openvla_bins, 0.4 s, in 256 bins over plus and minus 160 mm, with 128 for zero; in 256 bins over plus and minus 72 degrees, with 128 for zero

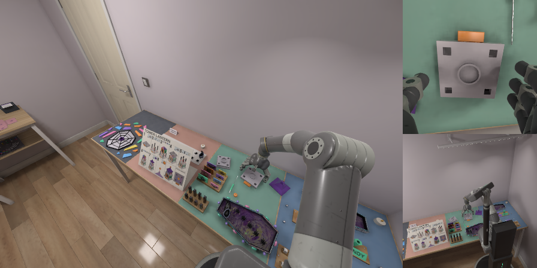R 359 263 914, -1 74 67, -72 -47 51, 132, tips 0 -79 176, 30 79 178, 0 76 178, -30 79 178. Base. Head 33 42. Camera 868, 0 -75 -66

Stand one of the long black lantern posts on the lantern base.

128 128 128 128 128 128 255 128 120 127 128 155 113 128 137 128 128 155 113 128 128 128 128 128
